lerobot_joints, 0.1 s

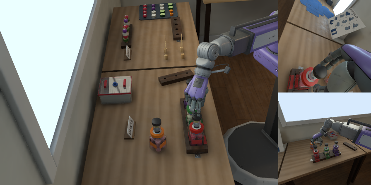R joints -17 100 78 15 -66 -25, 653 242 199, 0 1 -100, 77 64 0, 46, tips 15 17 122, 24 78 123, 6 78 123, -9 31 78, -18 33 69. Torso joints 684. Base. Camera 1130 1054 1071, -21 -74 -64, -93 34 -9
{"j1.pos": -16.6, "j2.pos": 99.9, "j3.pos": 78.0, "j4.pos": 15.4, "j5.pos": -65.8, "j6.pos": -25.2, "grip.pos": 49, "thumb_x.pos": 15.2, "thumb_y.pos": 17.4, "thumb_z.pos": 121.9, "index_x.pos": 24.3, "index_y.pos": 78.1, "index_z.pos": 123.3, "middle_x.pos": 5.9, "middle_y.pos": 78.1, "middle_z.pos": 123.3, "ring_x.pos": -8.6, "ring_y.pos": 31.4, "ring_z.pos": 77.8, "little_x.pos": -18.1, "little_y.pos": 32.5, "little_z.pos": 69.2, "t1.pos": 684.1, "forward.pos": 0.0, "left.pos": 0.0, "turn_left.pos": 0.0}

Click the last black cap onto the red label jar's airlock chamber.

{"j1.pos": -16.2, "j2.pos": 99.7, "j3.pos": 68.5, "j4.pos": 15.7, "j5.pos": -65.8, "j6.pos": -25.7, "grip.pos": 49, "thumb_x.pos": 15.1, "thumb_y.pos": 16.7, "thumb_z.pos": 122.2, "index_x.pos": 24.2, "index_y.pos": 77.8, "index_z.pos": 123.3, "middle_x.pos": 5.9, "middle_y.pos": 77.8, "middle_z.pos": 123.2, "ring_x.pos": -8.7, "ring_y.pos": 31.6, "ring_z.pos": 77.1, "little_x.pos": -18.0, "little_y.pos": 32.5, "little_z.pos": 70.5, "t1.pos": 684.1, "forward.pos": 0.0, "left.pos": 0.0, "turn_left.pos": 0.0}
